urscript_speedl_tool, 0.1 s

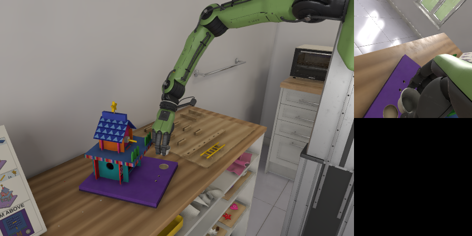R -33 465 806, -8 100 -2, -27 -4 -96, 34, tips 16 21 124, 24 70 126, 6 69 125, -10 41 61. Base. Camera 1439, 1 39 92, 100 -3 0

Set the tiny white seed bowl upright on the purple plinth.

speedl(in_tool([-0.001, -0.003, 0.020, 0.00, 0.00, 0.00]), a=5)
rq_move(205)
set_thumb([0.000, 0.000, 0.000])
set_index([0.000, 0.000, 0.000])
set_middle([0.000, 0.000, 0.000])
set_ring([0.000, 0.000, 0.000])
set_base([0.000, 0.000, 0.00])
